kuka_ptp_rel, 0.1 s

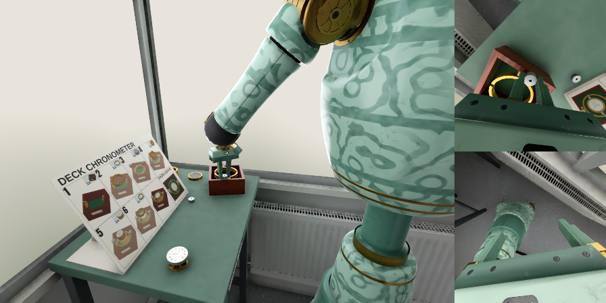R joints -10 2 -15 122 55 -142 55, 263 -171 159, 1 0 -100, 28 -96 0, 110. L joints 23 32 -30 72 68 -97 -123, 430 346 89, 0 0 -100, -23 97 0, 23. Torso joints 584. Base. Camera -397 492 517, 92 -18 -36, -20 -98 -2

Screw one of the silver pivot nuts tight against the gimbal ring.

R: PTP_REL {A1 0.01, A2 0.15, A3 -0.09, A4 -0.14, A5 -0.10, A6 0.32, A7 -0.07}
L: PTP_REL {A1 -0.44, A2 -0.78, A3 1.40, A4 -0.22, A5 -0.83, A6 -0.54, A7 5.61}
L: GRIP(12.1)
